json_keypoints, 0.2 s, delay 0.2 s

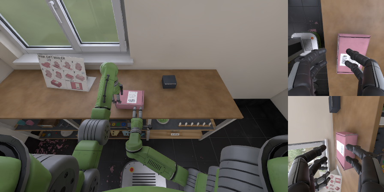R 449 40 958, 95 -4 -32, -32 1 -95, 50, tips 18 -33 146, 18 33 147, -18 33 147, -18 -33 147. L 547 182 985, 1 -1 -100, 100 -3 1, 50, tips 18 33 147, 18 -33 147, -18 -33 147, -18 33 146. Base. Head 0 54. Camera 105 1 1622, 58 0 -81, 0 -100 0
{"right": {"points": [335.4, 43.9, 995.8, 460.2, 39.4, 991.1, 438.2, 40.0, 924.9], "thumb": [18.2, -32.6, 146.4], "index": [18.4, 33.1, 146.8], "middle": [-18.4, 33.1, 146.9], "ring": [-18.4, -33.0, 146.9]}, "left": {"points": [546.2, 182.5, 1105.2, 582.5, 180.7, 985.6, 512.1, 182.9, 984.9], "thumb": [18.4, 33.4, 146.8], "index": [18.4, -33.0, 146.7], "middle": [-18.4, -33.0, 146.6], "ring": [-18.4, 32.9, 146.3]}, "base": [0.0, 0.0, 0.000], "head": [0.001, 0.949]}

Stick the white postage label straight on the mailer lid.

{"right": {"points": [316.2, 2.3, 1014.1, 441.0, -2.8, 1009.8, 419.4, -2.2, 943.8], "thumb": [18.2, -32.7, 146.4], "index": [18.4, 33.3, 146.8], "middle": [-18.4, 33.3, 146.8], "ring": [-18.4, -33.3, 146.8]}, "left": {"points": [491.6, 254.1, 1127.1, 526.9, 252.8, 1007.1, 456.1, 254.9, 1007.1], "thumb": [18.4, 33.7, 146.7], "index": [18.4, -33.4, 146.3], "middle": [-18.4, -33.0, 146.7], "ring": [-18.4, 33.8, 146.8]}, "base": [0.1, 0.0, 0.000]}
